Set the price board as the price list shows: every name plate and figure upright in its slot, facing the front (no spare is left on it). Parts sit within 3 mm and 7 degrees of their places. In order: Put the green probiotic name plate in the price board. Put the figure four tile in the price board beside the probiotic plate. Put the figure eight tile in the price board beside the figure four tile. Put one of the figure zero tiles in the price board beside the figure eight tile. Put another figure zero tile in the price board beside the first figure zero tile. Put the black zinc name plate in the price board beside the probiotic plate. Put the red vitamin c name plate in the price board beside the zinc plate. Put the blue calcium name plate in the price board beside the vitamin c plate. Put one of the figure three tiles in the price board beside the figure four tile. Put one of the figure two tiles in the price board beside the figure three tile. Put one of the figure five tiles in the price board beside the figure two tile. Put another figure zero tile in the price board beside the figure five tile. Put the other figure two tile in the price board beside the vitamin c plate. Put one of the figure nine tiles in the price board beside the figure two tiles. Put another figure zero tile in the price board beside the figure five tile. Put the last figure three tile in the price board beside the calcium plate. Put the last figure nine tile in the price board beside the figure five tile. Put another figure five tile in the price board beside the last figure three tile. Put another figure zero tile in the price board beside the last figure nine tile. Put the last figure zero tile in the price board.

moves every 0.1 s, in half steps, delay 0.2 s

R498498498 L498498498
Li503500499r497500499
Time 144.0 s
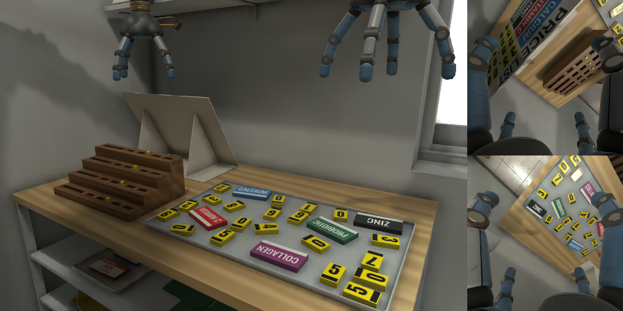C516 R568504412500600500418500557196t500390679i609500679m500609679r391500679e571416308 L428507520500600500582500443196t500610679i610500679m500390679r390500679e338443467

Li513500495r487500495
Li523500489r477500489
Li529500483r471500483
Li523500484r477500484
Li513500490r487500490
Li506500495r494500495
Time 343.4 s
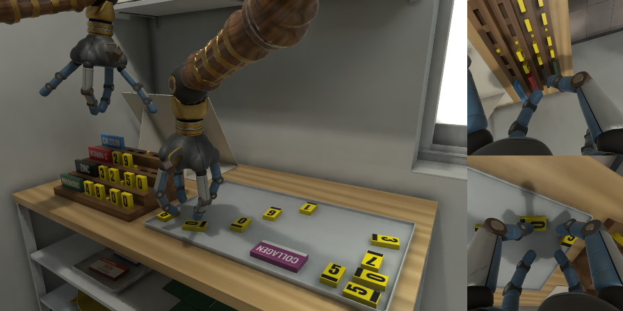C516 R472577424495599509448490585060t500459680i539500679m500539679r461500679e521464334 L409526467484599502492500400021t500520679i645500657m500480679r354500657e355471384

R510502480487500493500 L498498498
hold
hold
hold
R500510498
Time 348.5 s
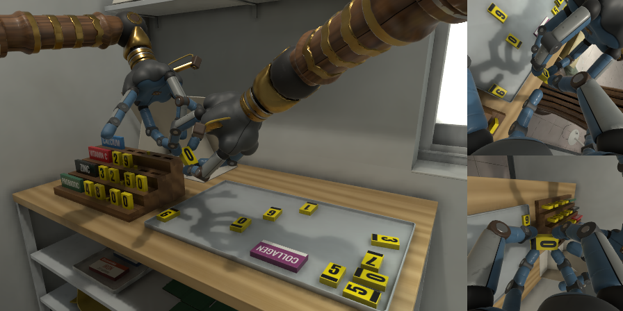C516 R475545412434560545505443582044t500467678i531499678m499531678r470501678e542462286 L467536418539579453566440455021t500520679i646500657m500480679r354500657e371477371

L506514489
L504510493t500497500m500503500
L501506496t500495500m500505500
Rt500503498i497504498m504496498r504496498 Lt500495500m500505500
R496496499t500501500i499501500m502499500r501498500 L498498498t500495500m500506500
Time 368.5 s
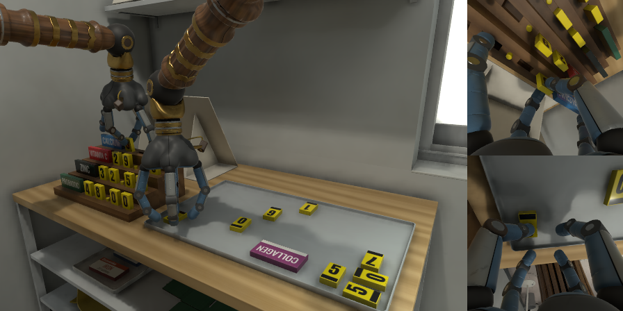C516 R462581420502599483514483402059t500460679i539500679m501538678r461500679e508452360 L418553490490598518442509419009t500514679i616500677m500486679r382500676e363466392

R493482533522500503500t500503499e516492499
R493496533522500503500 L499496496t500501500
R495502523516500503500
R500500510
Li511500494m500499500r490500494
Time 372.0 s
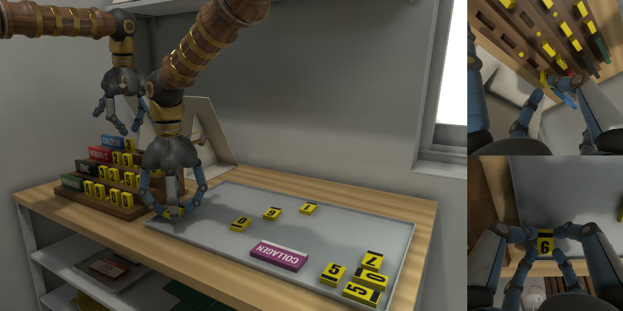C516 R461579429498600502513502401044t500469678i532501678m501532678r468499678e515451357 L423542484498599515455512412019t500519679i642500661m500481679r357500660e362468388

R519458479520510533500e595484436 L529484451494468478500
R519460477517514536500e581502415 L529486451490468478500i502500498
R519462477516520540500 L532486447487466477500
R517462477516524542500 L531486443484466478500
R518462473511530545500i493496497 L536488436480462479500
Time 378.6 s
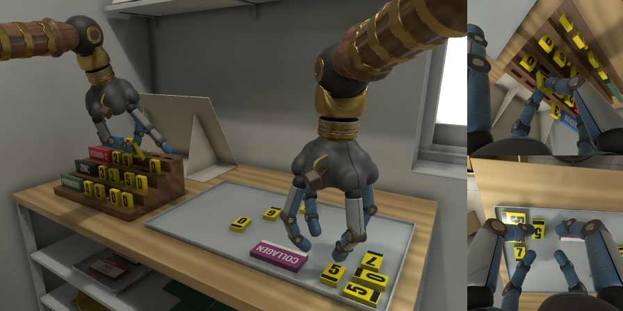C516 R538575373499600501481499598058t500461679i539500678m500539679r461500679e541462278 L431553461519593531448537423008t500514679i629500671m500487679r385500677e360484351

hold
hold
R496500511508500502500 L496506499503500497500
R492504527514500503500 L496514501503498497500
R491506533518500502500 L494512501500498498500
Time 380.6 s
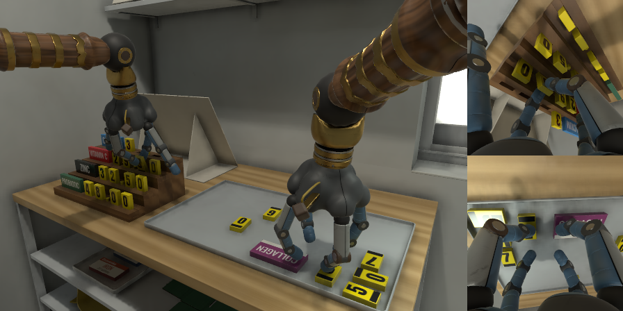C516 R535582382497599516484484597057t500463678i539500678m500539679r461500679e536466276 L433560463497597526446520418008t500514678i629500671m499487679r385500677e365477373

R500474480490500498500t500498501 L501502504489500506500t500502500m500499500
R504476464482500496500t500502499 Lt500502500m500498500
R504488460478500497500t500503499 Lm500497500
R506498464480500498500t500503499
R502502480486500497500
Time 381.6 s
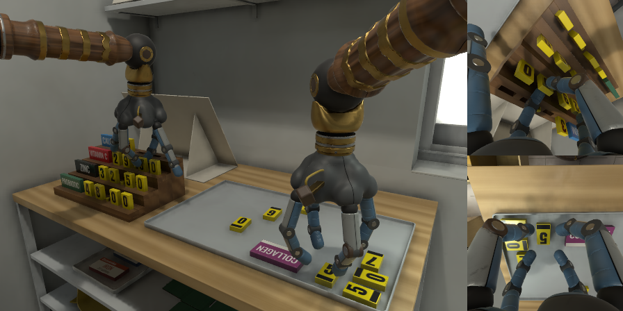C516 R536578373500600500484500599059t500461679i539500678m500539679r461500679e540464278 L435561465490598514445506417012t500516678i629500671m499485678r385500677e369472382

R504524499500502500500 L498478498t500502500m501494502
R502528498 L499464496t500503500i504500497m500495500r493500497
R500526500 L502454490500498498500t500503500i508500494m500498499r483500491
R498520500 L509454477501484488500t500502500i510500492r477500486
R498514498t500503500i498500500m500497500r503500500 L513458468501470476500i509500494r480500487e481520463
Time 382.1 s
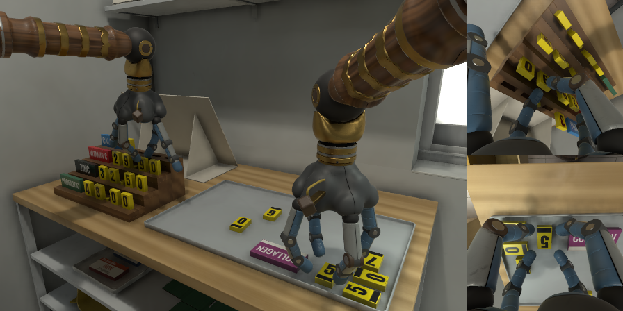C516 R537583373500600499484500599059t500461679i539500678m500539679r461500679e538465280 L435555464490598515445507417019t500518678i630500670m500480679r381500676e368473380

R497508497t500509500i493500500m500491500r508500500 L519458461499458467500i507500495r486500489
Rt500511500i489500500m500489500r511500500 L522460456493452464500i511500491r492500493
Rt500502499i497500499m500497499r503500499 L527466451487450465500
Rt500503498i494500497m500494497r506500497 L529472451482448468500r497500497
R498504500t500504497i493499496m500492496r508500496 L529476451476450470500r497500497
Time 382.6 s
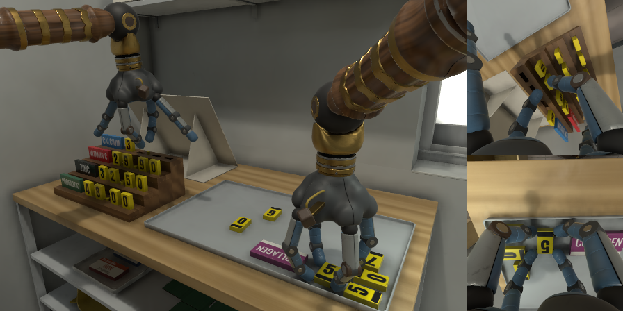C516 R537586373500600500484500599046t500468679i534500679m500533679r467500679e537466281 L440545456509599513474515405020t500519678i640500663m500480679r359500662e364479368

Rm499493497r507501497 L529478451469452473500i501500499r497500497
Ri495498498 L529480449463452480500r497500497
L529482449458454485500r496500497
R498494500m497496498r504503498 L531484449453458490500
R496484499 L531488451450460493500
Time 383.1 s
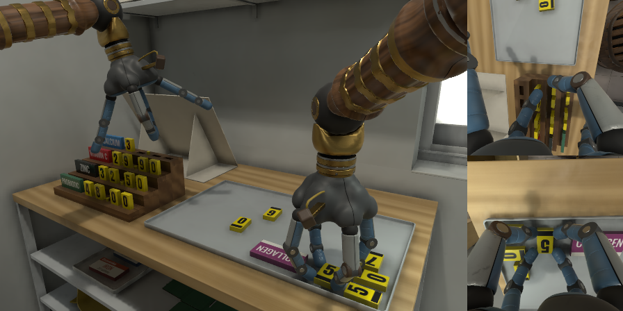C516 R537586372500600499484501599042t500469678i531501677m502530677r469498678e537466281 L451538440532595497528488405020t500519678i646500658m500480679r362500665e365482360

R491462504502498500500i496497499 L531490451447464499500r495500496
R479444510503492503500r505504498 L530492453446468505500r495500496
R463436519510474512500m496495498 L528494457451472508500r496500496
R446436531518454520500 L524496464459478508500
R437442538524444523500 L519500467468486507500r497500497
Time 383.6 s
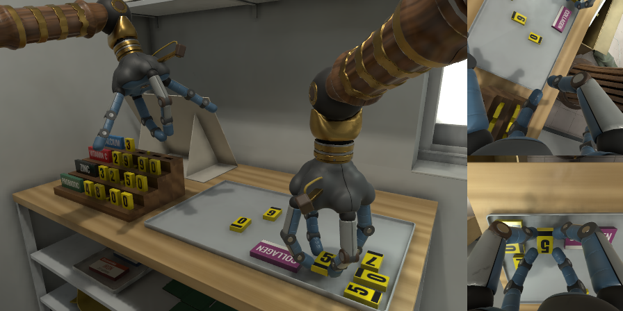C516 R534577374498600502479498598042t500469677i531500677m502531677r469499677e541463277 L460535426539586467558449436020t500519678i646500658m500480679r356500659e370479367

R432448539528442522500i497497498 L516502473476492505500r497500497
R432454541532442521500 L511504478487496501500
R430456542535442520500i496496498m495495498r505504498 L508502483
R428460542537444518500
R428462542542448515500 L499498496r497500497
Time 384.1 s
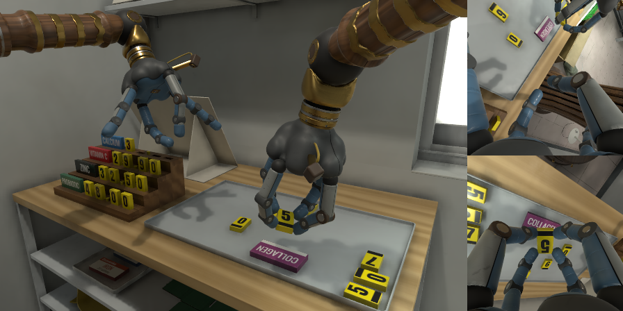C516 R516563386474595519437468571042t500469678i532501677m501531677r469499677e549456277 L466535418539579452566440455020t500519678i646500658m500480679r358500661e373477370

R427464544544450514500
R427466544547450512500
R425468543549452508500i496495498m495496498r505505498 Lr497500497
R423470545552456507500
R423472547554458505500 Lr497500497
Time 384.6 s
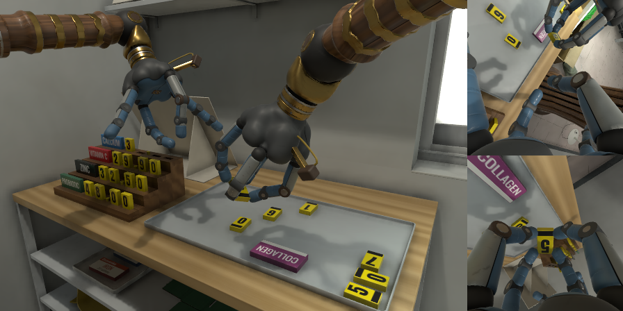C516 R498554397452581533420444522043t500469678i532501677m501531677r469499677e550455279 L466535418539579453566440455020t500519678i646500658m500480679r359500662e373477370

R424472547552464505500 Lr497500497
R434476539536478504500 Lr497500497
R451482528518490502500 Lr497500497
R472490515 Lr496500496
hold
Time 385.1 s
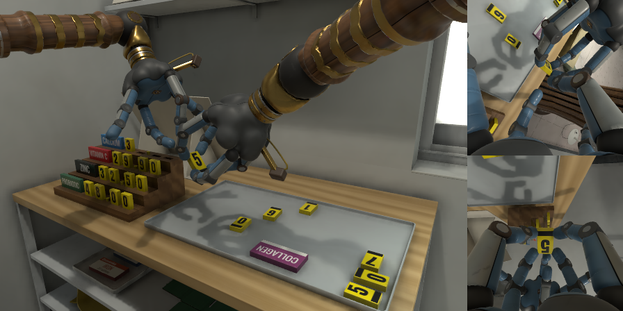C516 R477546410434561545425443467043t500469678i532501677m501531677r469499677e540464284 L466535418539579453566440455020t500519678i646500658m500480679r362500665e373477370

Lr494500495
hold
L498500498
R496498499 L503510495502500502500r495500496
L510522490r495500496
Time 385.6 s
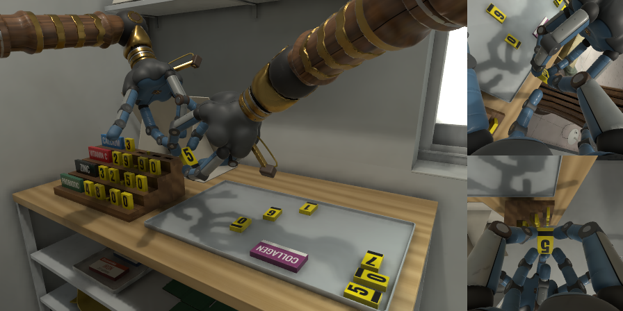C516 R475545411434560545425443466043t500469678i532501677m501531677r469499677e540464284 L466535418539579453566440455020t500519678i646500658m500480679r361500664e373477370

L513524488502500502500r495500496
L510522490r496500496
L508514491r497500497
L503510495t500498500m500502500
L501504496t500496500m500505500
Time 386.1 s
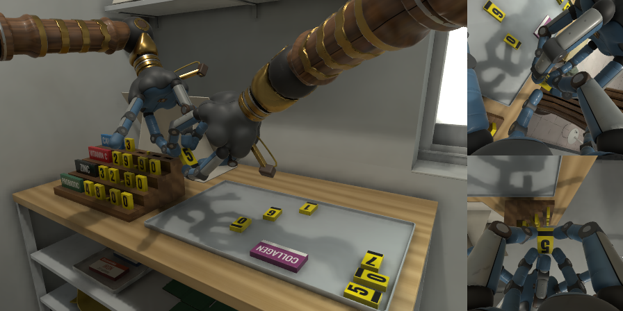C516 R475545412434560545425443466043t500469678i532501677m501531677r469499677e540464284 L469541416537580453567442454020t500519678i646500658m500480679r356500659e374477370

Ri497496499m496497499r504504499 L499502496
R496496499t500501500i499499500m498499500r501501500 L498500498t500496500m500505500
Rt500499500i501500500m500501500r499500500 L498498498t500501500m500505500e496496509
R498496498t500499500i501500500m500501500r499500500 L498496500m500505500
Rt500498500i502499500m500502500r498501500 Lt500499500m500501499
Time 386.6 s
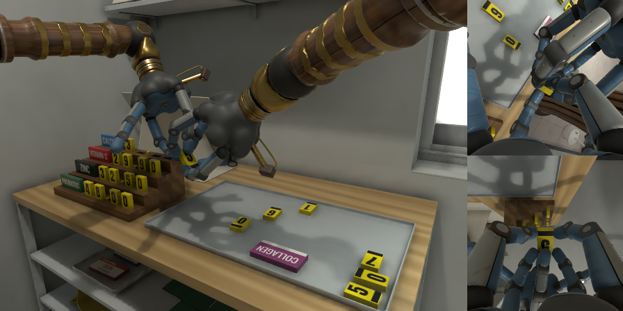C516 R475545412434560545425443466043t500469678i532501677m501531677r469499678e540464284 L470542415538580453567442454012t500516679i646500658m500484679r354500658e375477370

Rt500498500i502499500m499502500r498501500 Lt500495498i498500501m500505496r502500502
R498496498 Lt500492496i494500505m500508494r508500506
R508490491t500497500i502500500m499503500r497501500 L494502501t500494497i492500506m500509495
R520484484t500498500i501500500m500502500 L487504505i492500506m500508496r508500506
R527478477t500498500m500502500 L473494521502502498500i492500506r508500506
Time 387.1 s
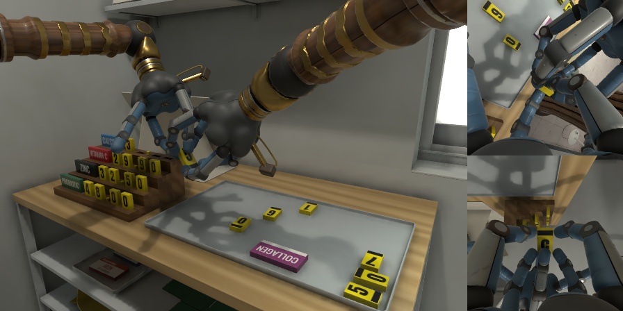C516 R475544411434560545425443466049t500466678i535501677m501534678r466499678e540463283 L470542415538580453567442454008t500515678i642500661m500487678r359500662e374477370

R531476478496502499500t500498501i502499501m499503501r497500501 L457482540511508496500i492500505r508500505
R534488487480512498500i503499501 L445476556529522490500i492500505r508500505
R536504495462526498500t500498501m499503501 L440478563544536487500i492500505r508500505
R530516504454534496500t500499500e500502527 L439480567548542488500i492500505r508500505
R524524511452538494500r499501500e458538524 L441482565547542490500i492500505r508500504
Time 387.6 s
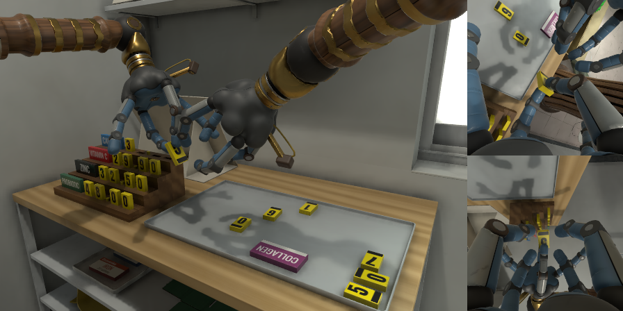C516 R484540407438565543422441477056t500462679i537500678m500537678r462499679e547457281 L460539425537584461558446438008t500515678i630500669m500488678r371500669e369478370

R517530514451542490500e454540535 L443484564550544494500i491500504r509500504
R517534516452546488500i501500500e468524553 L441484567551548499500i492500504r507500504
R517540518454548486500r499500500 L442488569551550503500
R516544520456550485500 L444492570550550505500
R514546521461554481500 L444496570549552508500
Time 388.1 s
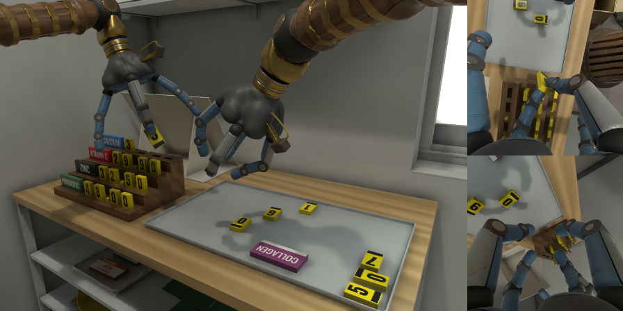C516 R492549410457586529421449535058t500461679i539500678m500539679r461500679e539465291 L444535445532594489519482404008t500515678i617500676m500488678r382500676e362479367

R512548521464554478500 L444498570548552512500
R510552521466554476500 L446502570548550514500
R510554522470556475500 L448510571547550518500
R506556520476552477500e436520572 L456526570541542519500
R507556514480546477500e437516566 L467540567531532517500e486494519
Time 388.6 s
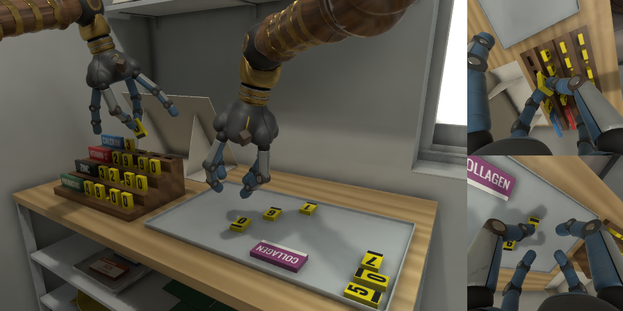C516 R497563416483598511447482583058t500461679i539500678m500539679r461500679e528469311 L429535466524595518470525408008t500515678i616500677m500488678r384500677e358480364

R504552509486534481500 L482548554522520513500e490490527
R505542507494516489500 L499552535511508504500
R503528503 L509540514504502501500
L505516503
Lt500494497m500507497r501500500
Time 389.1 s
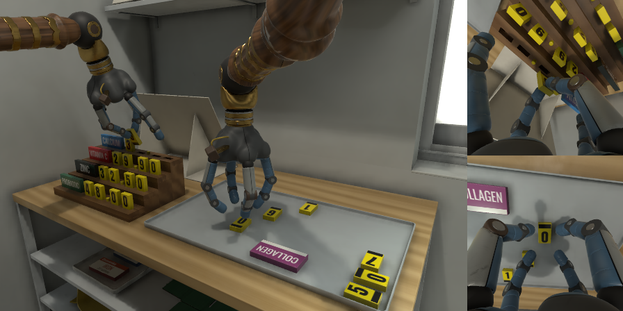C516 R500576419499600499473501596058t500461679i539500678m500539679r461500679e518471322 L424546481520593532447537424008t500515678i616500677m500488678r384500677e356479368

R499498496
hold
hold
hold
R502500500 L500500500
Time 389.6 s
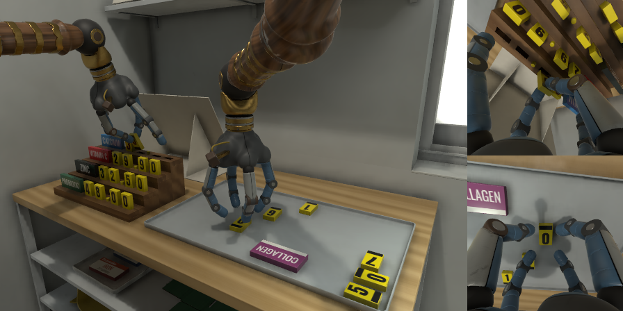C516 R500578419500600500473500596058t500461679i539500678m500539679r461500679e517471323 L424548481519593533448538424008t500514678i616500677m500487679r385500677e357478369

L500500498
hold
hold
hold
R498510498 L501506496504500499500
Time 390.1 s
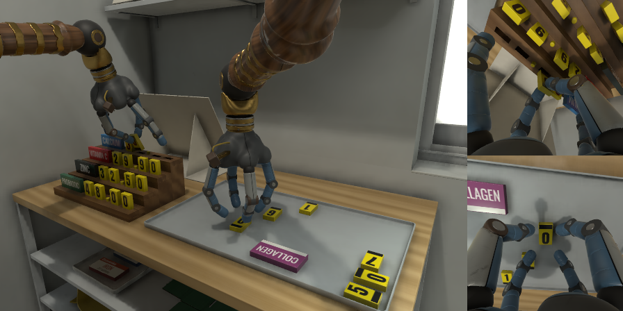C516 R500578420500600500473500596058t500461679i539500678m500539679r461500679e518471323 L425549482519593533448538424008t500514678i616500677m500487679r385500677e357478369

R498520500500502498500 L501512496507502497500
R496524499 L498510498
R498526498 L496502501502500498500
R498522498 L496500499502498500500
R498514498t500503500i498500500m500498500r503500500 L498500498505498505500
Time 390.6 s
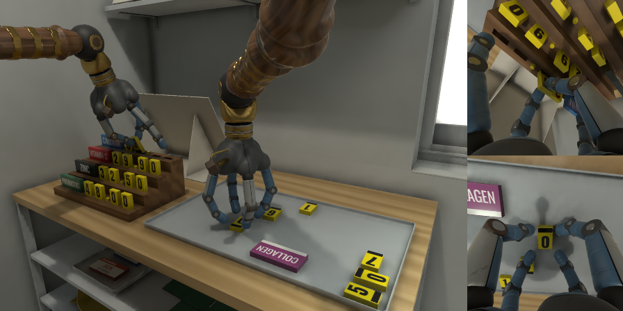C516 R500584420501600500474500596058t500461679i539500678m500539679r461500679e515471325 L425551482521591535448541425008t500514678i616500677m500487679r385500677e357479367

R500506498t500509500i493500500m500492500r508500500 L508502493509494514500
R500502498t500511500i489500500m500489500r512500500 L513502488514490521500
Rt500505500i490500500m500494500r505500500 L511500488511492515500
Rt500501499i499500499m500499499 L504500491
Rt500504497i495499497m500495497r505500497 L500500498497500503500
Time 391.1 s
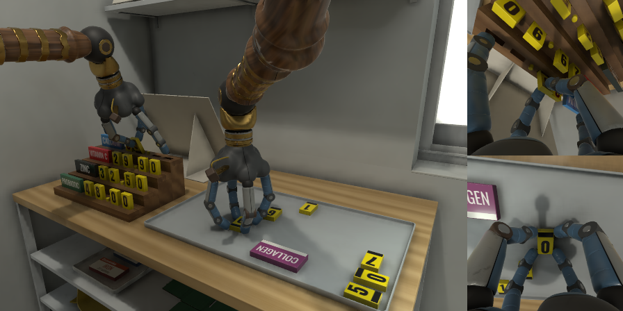C516 R500586420501600500474500596045t500469680i534500679m500533679r467500680e515471326 L426551481509590543447541426008t500514678i616500677m500487679r385500677e359480366

R500502498500500500500t500507496i492499495m500491495r509500495 L500498502493500505500
Rt500506497m499491496 L502498509484500507500
Ri492498497r507502497 L506500509477502511500
R498492498m497495498 L510502512474502515500
R499484496i493496498r505504499 L510504512474500517500t500496498m500506497
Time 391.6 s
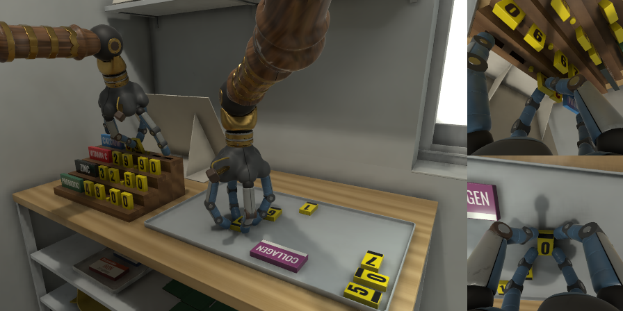C516 R500586420500600500474500596040t500470678i532502678m502530677r470498677e515471326 L427552482503594534445530422008t500514678i616500677m500487679r385500677e361476375

R501472496i493495497 L508504510476500515500t500499499m500502499
R500466498 L507504508481500512500t500501500m500499500
R498476498 L503502503t500501500m500499500
Ri493494497r504504498 Lt500502500m500498500
hold
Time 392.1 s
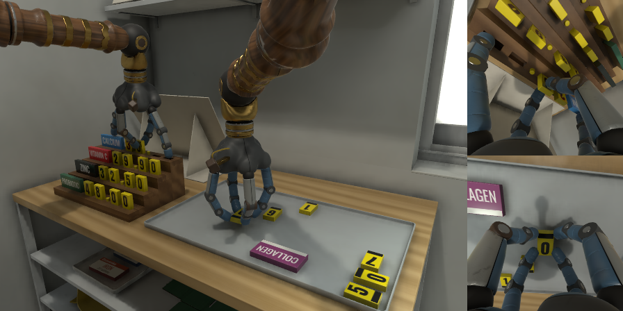C516 R500580420500600500474500596040t500470678i532502678m501530677r471499678e516471323 L429554484491598516443508419011t500515678i616500677m500485679r385500677e370465393

L496496499500500500500
Li511500494m500498500r488500494
Li519500489r483500491
Li520500488r483500490
Rm496495499r503505499 Li518500488r484500489
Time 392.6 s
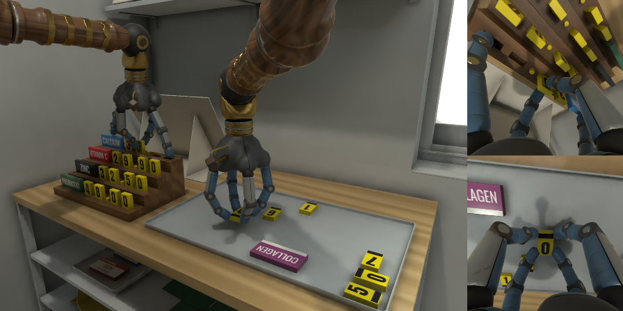C516 R500580420500600500474500596040t500470678i532502678m502530677r471499677e516471323 L428554484491598516443508419014t500517678i621500674m500484679r379500675e370464393

R499496496 L499498496i512500491r486500490
L497496495i508500494
L497496495i504500496r493500495
Li502500498
hold
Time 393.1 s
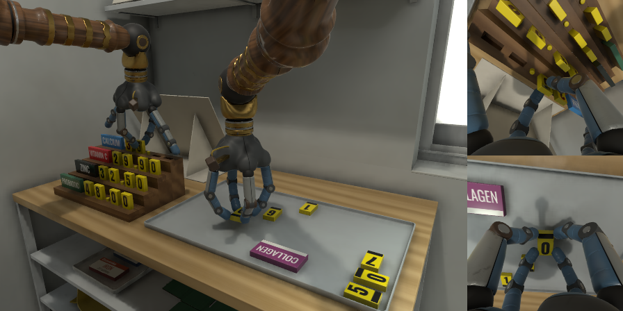C516 R500580420500600500474500596041t500470678i532502678m502530678r470499678e516471323 L428553484491598516443508419015t500517678i646500658m500483679r356500659e369465392

Li503500497r499500499
R497488497500496500500i493493497m495494497r505506497 L501482496i503500497
R493474494500488500500 L502454492i503500497
R489462494502470500500e524490495 L510440473500488490500t500503501m500497500
R486456491503448503500e536484495 L523442448500468471500i503500497
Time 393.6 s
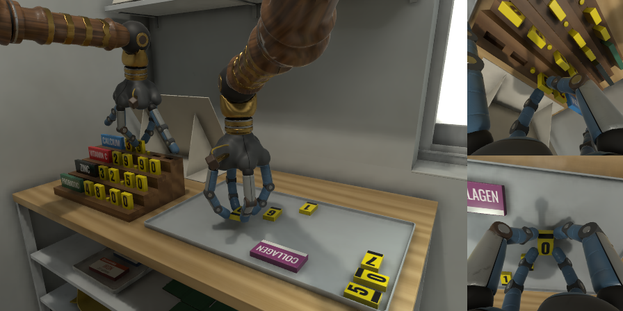C516 R500578419500600500470500595041t500470678i532501678m502530678r470499678e517471322 L429549483491598516443508419015t500517678i640500663m500483679r356500659e368465392

R484454490505436505500t501504499m494494498r505506498e540482494 L531452431498452461500t500502500i506500494
R480458488507432508500e540482494 L535462424492444459500
R480462488509432508500 L537474420484442462500i507500494
R482462490512434511500 L541480421475444464500
R480464490517436514500 L543484421468446469500i503500497
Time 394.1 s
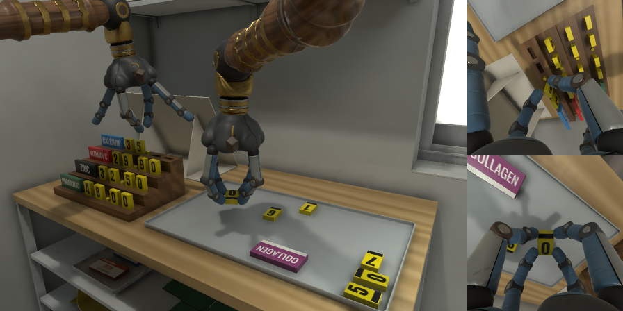C516 R495566417495600505423493563041t500470678i532501678m502530678r470499678e528467317 L438537466517598513487515402020t500519679i641500662m500480679r356500659e364477372

R478464489521438515500 L543486421460446475500i503500497
R474464486527442518500 L544490419455448482500
R473464484534446524500e540482445 L542492419450452487500i505500496
R471466484539454529500 L541494421446456493500
R471466484544462534500 L543496425443460498500i503500497e513490525
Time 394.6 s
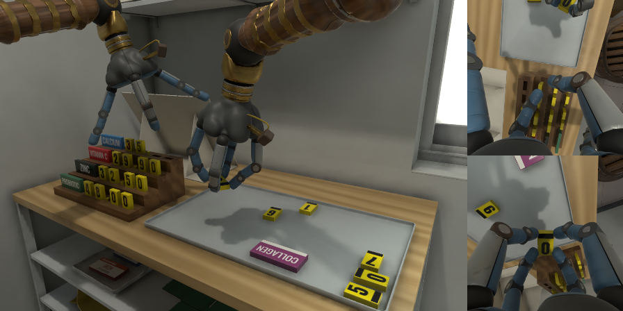C516 R488557415476596517404474512041t500470678i532501678m502530678r470499678e537464309 L450534446534594494532482407020t500519679i643500660m500480679r356500659e366480365

R472470486543472536500 L539500431444464504500
R475474491539482537500 L533502440447470507500
R475478493537488539500 L533506442451476510500
R477480495528494531500 L529506449463484509500
R476482497518498520500 L525508452479492504500
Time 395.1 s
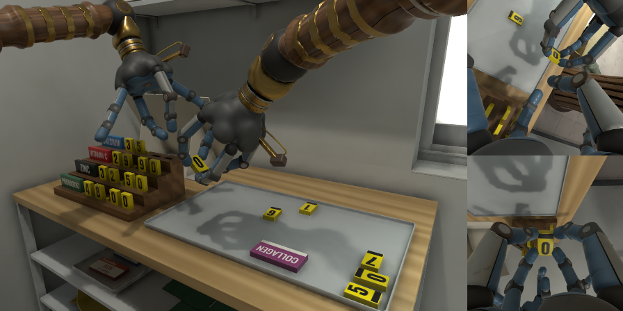C516 R480549412442572539418450471041t500470678i532501678m502530678r470499678e541463289 L461534426540584463561446443020t500520679i646500657m500480679r356500659e370478368

R480486498508500510500 L515506468490496500500
R490494500503500505500
L498498498500500500500
R498500500
hold
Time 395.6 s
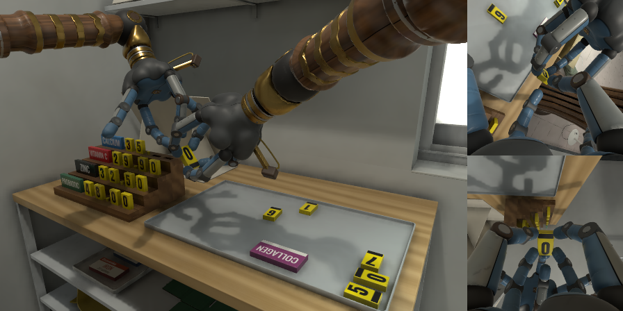C516 R476545412433558546426444463041t500470678i532501678m502530678r470499678e535467283 L466535418539579453566440455020t500520679i646500657m500480679r356500659e373477369

hold
hold
R497498497
hold
hold
L504510493
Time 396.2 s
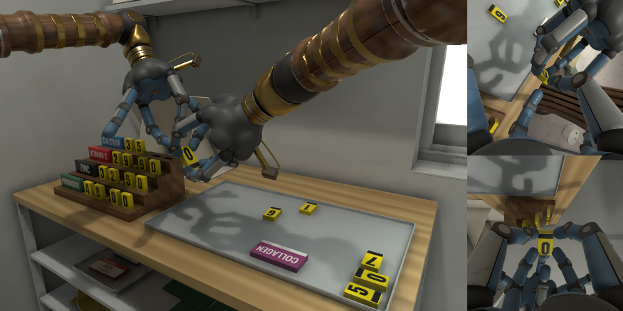C516 R476545412433558546426444463041t500470678i532501678m502530678r470499678e535467282 L466535418539579453566440455020t500520679i646500657m500480679r356500659e373477369

L511522488
L511524488
L510520490
L508514491
R496498499 L503510495t500498500m500504499
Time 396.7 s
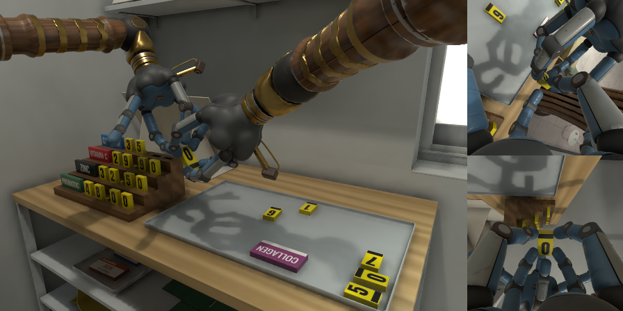C516 R476545412433558546426444463041t500470678i532501678m502530678r470499678e535467282 L469540416539579453566440455020t500520679i646500657m500480679r356500659e374477369

L501506496t500496500m500506499
Rt501503499i495496498m496495498r504504499 Lt500496500m500505500
Rt500501499i498498499m498498499r501501499 L498498498t500496500m500505500
R498496498t500499500i501500500m500501500r499500500 L498496498t500496500m500505500
Rt500499500i501500500m500502500 Lt500495500m500503500
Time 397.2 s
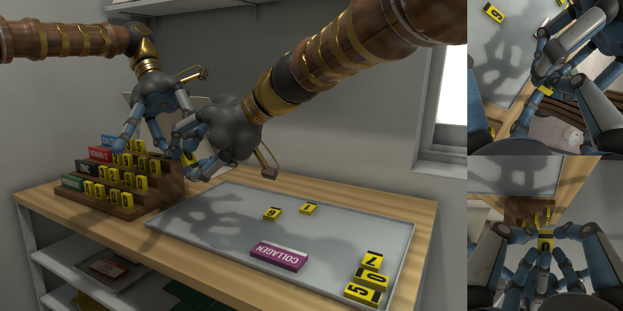C516 R475545412433558546426444463041t500470678i532502678m502530678r470499678e535467282 L470542415539579453566440455012t500516679i646500657m500485679r356500659e375477368

Rt500498500i502499500m499502500r498501500 Lt500498498i498500501m500504497r499500499
R496498499t500498500i502499500m499502500r498501500 L496498499t500495496i493500506m500509494r502500502
R498496498t500498500m499502500r497501500 Li492500506m500510493r507500506
R508492490t500498500i502500500m500503500r497501500 L493502503t500494497i492500506m500510495r510500508
R522486482t500498500 L489504504i492500506m500509496r510500507
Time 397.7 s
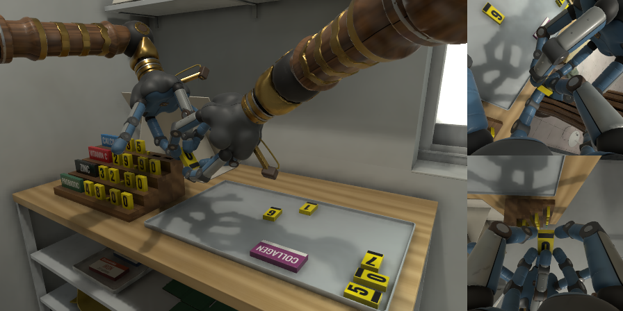C516 R475545412433558546426444463046t500467678i535502678m502533678r467498678e535467282 L470542415539579453566440455008t500514678i642500660m500487679r357500661e375477368

R534476475t500495500i503499500m499504500r497501500 L484500509i492500505r507500505
R539472470496502501500i502499501m499503501r497501501 L481494512i492500505r506500504
R548484467478516506500 L477488522507504497500i492500505r507500505
R555500465459532510500m499502501r498500501 L473484529513510495500i493500504r506500504
R556508467448540512500m499501500 L468482536524518493500i493500504r503500502
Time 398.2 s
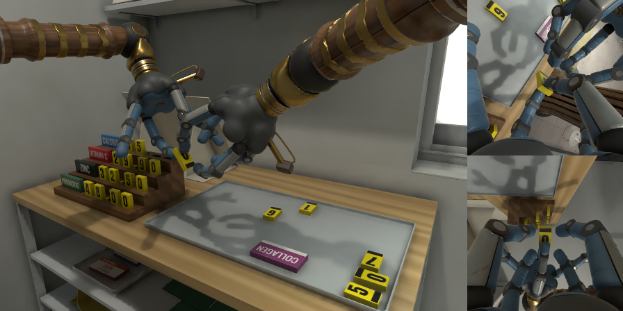C516 R484540406434560545425442467056t500462678i538501679m501537678r463500678e541462275 L467542418539579454566440454008t500514679i630500669m500487679r370500670e374477369

R551510470446544513500r499500500 L465482540535526491500i493500504r498500499
R549512472448548512500i500499500 L464482545541534490500
R549514472449550510500 L461482547547540492500i495500503
R547516471451550508500 L461482551548542494500i495500503
R547516471454552506500 L462486551548542496500
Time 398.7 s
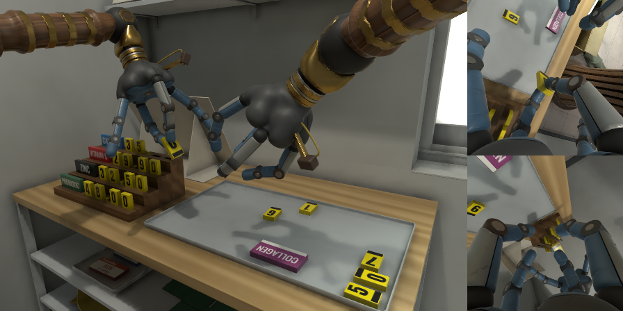C516 R500544397444573539432433529058t500462678i539500679m500539679r462500679e548456272 L458537430537588470547454424008t500514679i620500674m500487679r372500672e369479366

R547516473454554506500 L462488551545544499500
R544518475456556505500 L463490549544546503500
R544522475458558503500 L464492552546544506500e482502496
R544522475459560501500 L464496552545544508500
R545522473461560500500 L466498552545546512500
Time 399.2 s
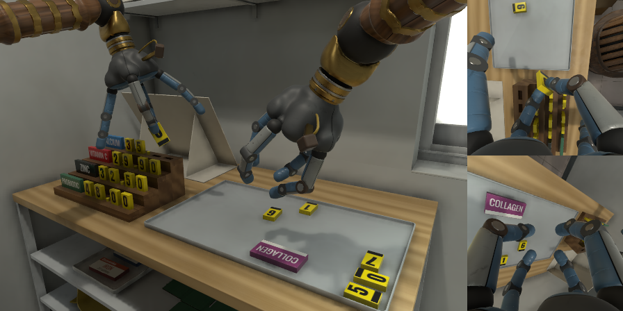C516 R514550390457585530466454582058t500462678i539500679m500539679r462500679e548455270 L448534445531595496507493401008t500514679i616500677m499487679r371500671e365480364

R545522473464562498500 L469504551544546515500
R544524475466562497500 L470508553541544517500
R542524474468564497500 L472516553539542519500
R544526475470564496500 L477526552531534517500
R544528475473566492500 L484536546522522513500
